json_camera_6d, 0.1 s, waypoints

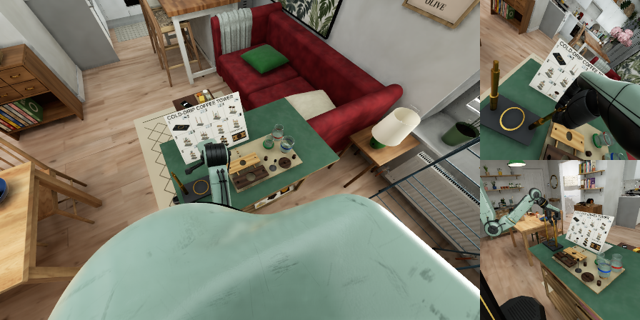R -139 8 820, 0 50 86, -37 -80 47, 0, tips 19 42 150, 22 69 151, 8 53 88, -13 50 78. Camera 953, 0 -50 -86
{"arm": {"position": [-0.139, 0.008, 0.820], "rotation": [-0.927, 0.325, -0.186, -0.375, -0.801, 0.467], "gripper": 0.000, "thumb": [0.019, 0.042, 0.150], "index": [0.022, 0.069, 0.151], "middle": [0.008, 0.053, 0.088], "ring": [-0.013, 0.050, 0.078]}}

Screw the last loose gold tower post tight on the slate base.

{"arm": {"position": [-0.139, 0.008, 0.818], "rotation": [-0.928, 0.323, -0.184, -0.372, -0.801, 0.469], "gripper": 0.006, "thumb": [0.020, 0.038, 0.149], "index": [0.021, 0.075, 0.151], "middle": [0.008, 0.053, 0.088], "ring": [-0.013, 0.050, 0.077]}}
